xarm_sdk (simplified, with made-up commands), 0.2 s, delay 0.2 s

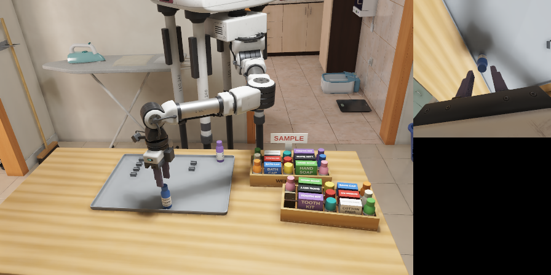R 501 -549 118, 1 -1 -100, -63 77 -1, 38. Base. Camera 1364 -864 759, -76 43 -49, 53 85 -7
arm.set_servo_cartesian([500.8, -549.0, 118.2, -179.5, 0.1, -140.7])
arm.set_gripper_position(290)
base.move(0.0, 0.0, 0.0)

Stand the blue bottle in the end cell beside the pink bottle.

arm.set_servo_cartesian([500.2, -550.2, 109.6, -179.4, 0.0, -140.7])
base.move(-0.1, -0.1, 0.0)
